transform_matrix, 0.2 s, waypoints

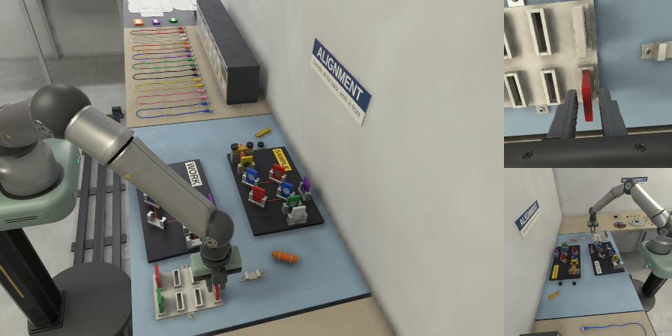R 488 -407 57, 0 0 -100, 100 0 0, 22. Base. Camera 400 -857 869, 24 70 -67, 96 -27 7
matrix: 0.004 1.000 0.003 0.488 1.000 -0.004 -0.004 -0.407 -0.004 0.003 -1.000 0.057; gripper: 0.022
base: 0.000 0.000 0.000

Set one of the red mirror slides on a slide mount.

matrix: 0.004 1.000 0.003 0.488 1.000 -0.004 -0.004 -0.408 -0.004 0.003 -1.000 0.057; gripper: 0.000
